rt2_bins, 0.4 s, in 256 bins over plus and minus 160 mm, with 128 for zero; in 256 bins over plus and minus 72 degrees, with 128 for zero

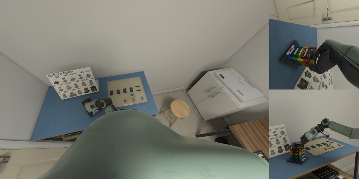R 500 305 156, 68 25 -69, -35 94 0, 11, tips 20 34 149, 20 78 150, 8 52 89, -14 48 80. Base. Camera 97 -14 941, 52 -11 -85, -20 -98 0

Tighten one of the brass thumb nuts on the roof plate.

0 128 126 128 128 128 153 229 128 128 128 128 128 128 128 128 128 128 128 128 128 128 128
